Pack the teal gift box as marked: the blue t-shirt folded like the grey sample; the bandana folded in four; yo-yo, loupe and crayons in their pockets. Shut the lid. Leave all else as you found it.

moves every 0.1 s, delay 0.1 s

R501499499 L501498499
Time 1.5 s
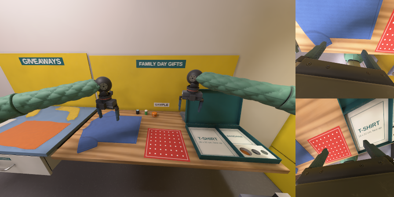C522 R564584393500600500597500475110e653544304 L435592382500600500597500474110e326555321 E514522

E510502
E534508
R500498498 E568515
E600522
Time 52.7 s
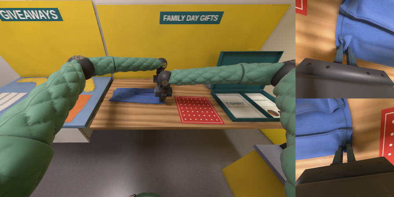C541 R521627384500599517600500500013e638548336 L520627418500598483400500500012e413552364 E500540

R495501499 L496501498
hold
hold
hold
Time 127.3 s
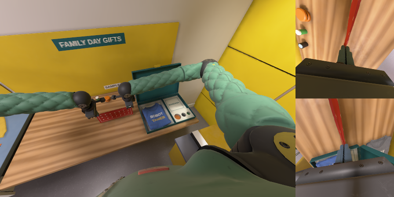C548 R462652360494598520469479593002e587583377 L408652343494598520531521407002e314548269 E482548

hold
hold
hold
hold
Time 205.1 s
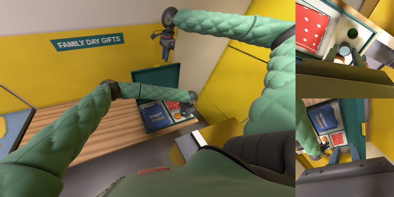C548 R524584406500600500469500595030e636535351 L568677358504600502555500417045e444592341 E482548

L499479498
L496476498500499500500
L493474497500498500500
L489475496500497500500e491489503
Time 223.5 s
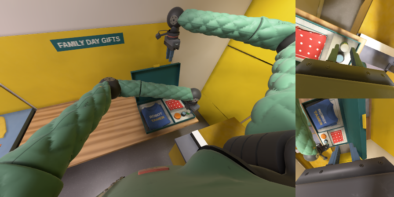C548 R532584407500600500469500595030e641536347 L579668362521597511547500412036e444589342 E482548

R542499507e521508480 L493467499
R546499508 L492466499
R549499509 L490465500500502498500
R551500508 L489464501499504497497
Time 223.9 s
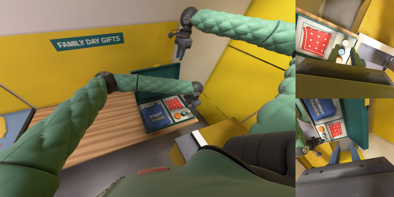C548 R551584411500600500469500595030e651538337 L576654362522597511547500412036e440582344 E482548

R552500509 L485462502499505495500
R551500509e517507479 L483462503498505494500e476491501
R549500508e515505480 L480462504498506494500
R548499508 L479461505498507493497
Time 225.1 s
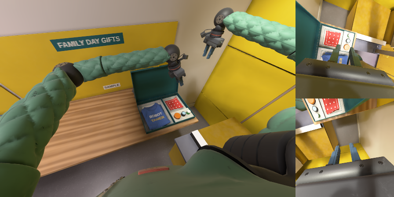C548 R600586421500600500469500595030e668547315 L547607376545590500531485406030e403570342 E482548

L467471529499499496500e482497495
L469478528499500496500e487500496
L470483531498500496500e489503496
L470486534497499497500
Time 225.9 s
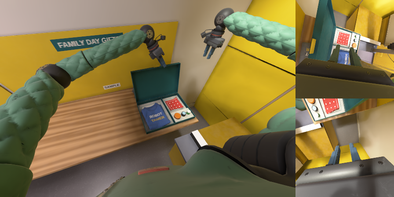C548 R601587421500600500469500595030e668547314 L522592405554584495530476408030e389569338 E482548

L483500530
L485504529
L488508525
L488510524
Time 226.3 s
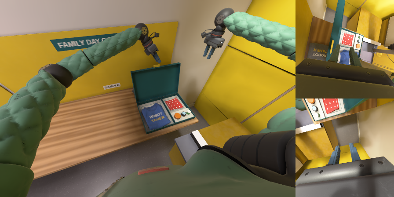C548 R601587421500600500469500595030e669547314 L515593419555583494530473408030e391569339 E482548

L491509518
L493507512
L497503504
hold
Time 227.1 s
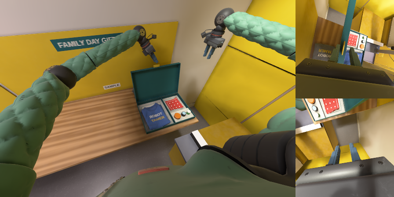C548 R601586420500600500469500595030e668547314 L512598426555584494530474408030e394571339 E482548

L500509497500500500494
L501510496e509506502
L501510496501500500494e509504503
L501508496
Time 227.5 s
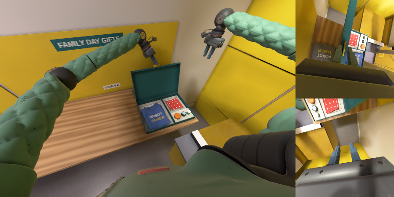C548 R601587420500600500469500595030e668547314 L513602425555584494530474408012e393573339 E482548

L501506496500500500496
L501504497
hold
hold
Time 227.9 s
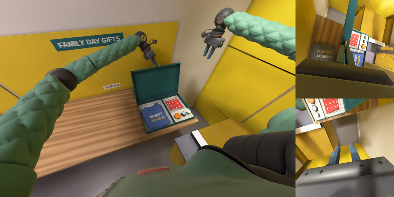C548 R601586420500600500469500595030e668547314 L513605425554584494530474408005e393575339 E482548

hold
L501497494502500500500
L502496489504500501500
L503495485505500502500
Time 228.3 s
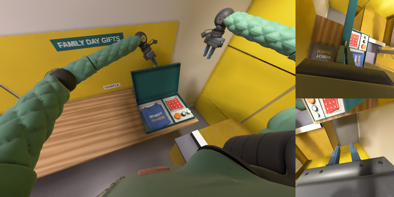C549 R601586420500600500469500595030e668547314 L514605423554584496530476408006e393575338 E482548

L504494483506500502500
L505494481507500502500
L506494479508500503500
L507494477509500503500e495492499
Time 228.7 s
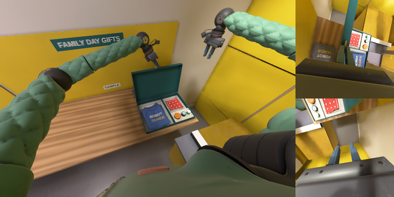C548 R601586420500600500469500595030e668547314 L516603417551586504531486406006e388573337 E482548

L507495475509500503500
L508496472510500503500
L509497471511500504500
L509498470511500504500
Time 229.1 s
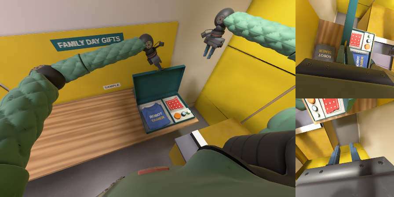C548 R601586421500600500469500595030e668547314 L520602406547586517532501405006e384569336 E482548

L509499468511501504500
L510501467512501504500e501494501
L510503467512500504500e503493502
L510505467512500504500
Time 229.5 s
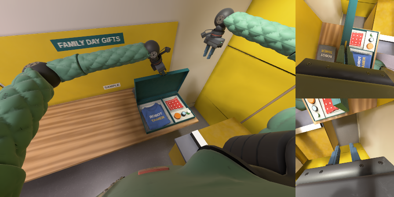C548 R601587421500600500469500595030e668547314 L524603394542585532531520407006e381565335 E482548

L510507466513500504500
L510509467513500504500
L510510467513500505500
L510512468513500505500
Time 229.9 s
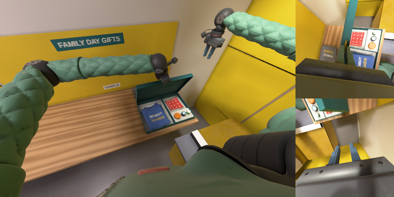C548 R601586421500600500469500595030e668547315 L528607380537580548529539413005e382564336 E482548

L510514467513500505500
L509515469513500504500e520505507
Re497498506 L509517470513500504500e521508507
L508518473513500504500e522512506
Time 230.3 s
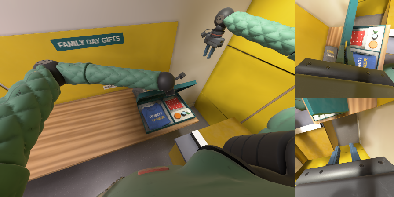C548 R600586421500600500469500595030e668547315 L533613367532571563526557422006e389564339 E482548

L508518473513500504500e525513506
L507520474512500504500e525513506
L507519477511500504500
L506519479511500504500
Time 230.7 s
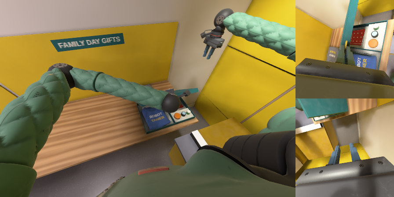C548 R600587421500600500469500595030e668547315 L536622357528560575522572434006e398570341 E482548

L505519481510500504500
L505518482509500504500
L504518484509500503500e523510503
L503516486509500502500e521507503
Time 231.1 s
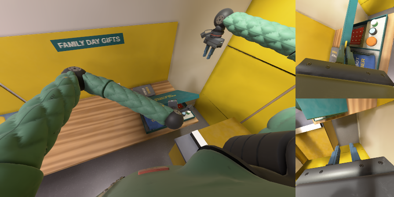C548 R600587421500600500469500595030e668547315 L538631349525550583518582445006e407575343 E482548

L502514489507500502500
L501508493504500502500
hold
hold
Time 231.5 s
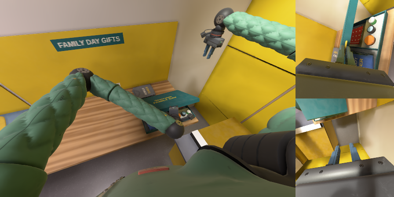C548 R600586421500600500469500595030e668547315 L539636346524543587515587452006e414577344 E482548

R499498498
L500499498
L501504495503500501500
L502510492505500502500
L502514490506500502500
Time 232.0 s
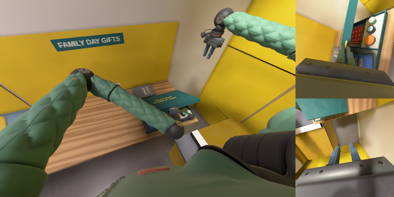C548 R600586421500600500469500595030e668547315 L540636345524542587515587454006e416578344 E482548

L502514490507499502500
L502516490508500502500
L502517491508500502500e513519497
L502518491508500503500e507531493
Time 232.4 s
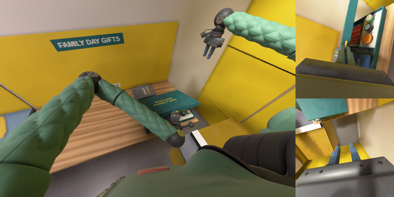C548 R600586421500600500469500595030e668547315 L541643342523534591512592463006e422583344 E482548

L502518491508500503500e502539490
L501519491508500503500e500540488
L501518492508500502500e500538487
L501518493508500502500e499536486
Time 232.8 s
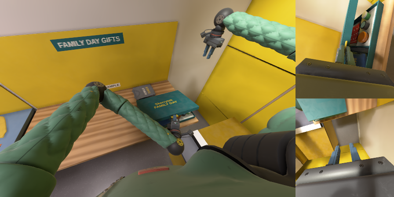C548 R600586421500600500469500595030e668547315 L542652338521524595508596474006e424597340 E482548

L501519494507500502500e498535485
L501518495507500502500e497534484
L501517495507500503500e496534483
L500516495507500503500e495532483
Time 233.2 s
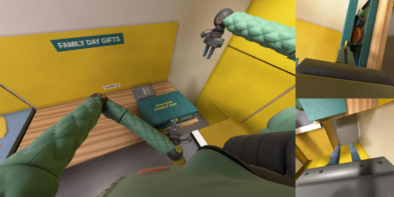C548 R600587421500600500469500595030e668547315 L542660336521515597506599484006e423613334 E482548

L500515496507500502500e495530483
L500514497506500501500e496525485
L500511497505500501500e498518489
L500510497504500502500e498515490
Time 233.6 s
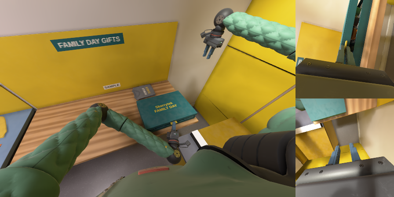C548 R600587421500600500469500595030e668547315 L543667335520506598502600494006e421625327 E482548

L500509498504500501500e498515490
L499506499503500501500e496513491
L499504498502500501500e496512492
Le497507495
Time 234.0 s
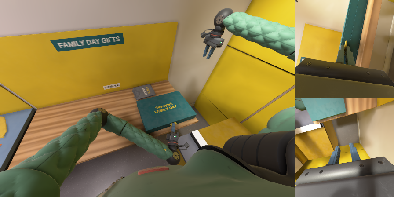C548 R600587421500600500469500595030e668547315 L543672335520501598500600499006e420631323 E482548

hold
hold
hold
L499500498500500500508e497505496
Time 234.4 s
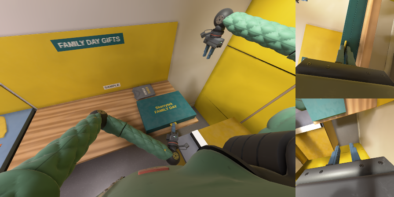C548 R600587421500600500469500595030e668547316 L543672335520500598500600500007e420633322 E482548

L499500498500500500517e494509492
L499499498e493511490
L498498497499500500518e493511491
L497497495e492512490
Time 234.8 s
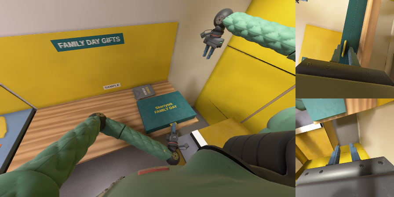C548 R600587421500600500469500595030e668547315 L543672335520500598500600500026e417636319 E482548

L496497492e492513488
L493498487e488517483
L491498484500500500503e485521477
L490498484e483523474
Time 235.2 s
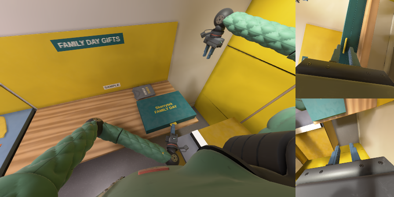C548 R600587421500600500469500595030e668547315 L541671331520501598500600499029e413642313 E482548

L490497486e484520476
L489492487500500499500e485512484
L489485490499500499506
L489479492497500499500
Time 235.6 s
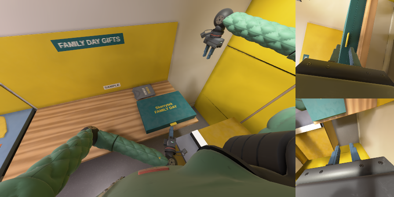C548 R600587421500600500469500595030e668547316 L536669326520501598500600499035e406650304 E482548

L490475494496500499506
L490471495495500498500e491492505
L491469497495500497506e492491507
L492465500494500497500e493491507
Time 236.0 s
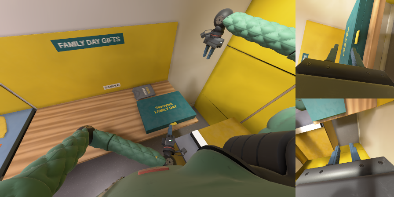C548 R600587421500600500469500595030e668547316 L532659324520508598502600492047e401649304 E482548

L492462502493500498506e493491507
L491459503492500497500e494490507
L491460504492500497506e495491507
L492461504492500497500e497491507
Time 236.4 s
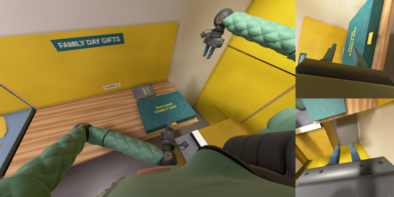C548 R600587421500600500469500595030e668547316 L529643325521518596506598480059e398645306 E482548

L493461504493500497506e499491508
L494467504494500498500e500493507
L494472503494500498506e501495505
L496479502494500498500e501496503
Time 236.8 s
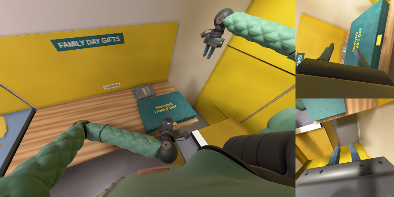C548 R600586421500600500469500595030e668547316 L526628328522528594509595470071e397641309 E482548

L497486501495500498500e502498501
L498493500
hold
hold
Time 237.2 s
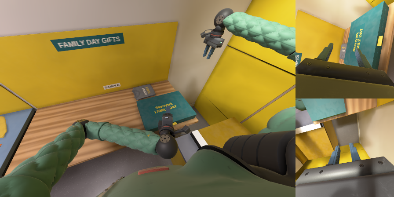C548 R600587421500600500469500595030e668547315 L525623329523533592511593464070e397641310 E482548

hold
hold
hold
hold
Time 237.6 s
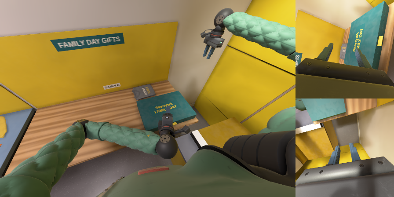C548 R600586421500600500469500595030e668547315 L525623329523532592511593464070e397641310 E482548

hold
hold
hold
hold
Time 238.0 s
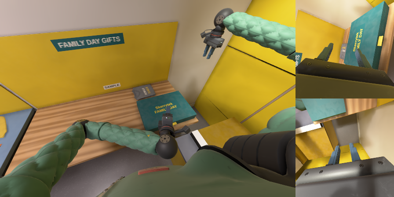C548 R600586421500600500469500595030e668547315 L525623329523532592511593464070e397641310 E482548

done
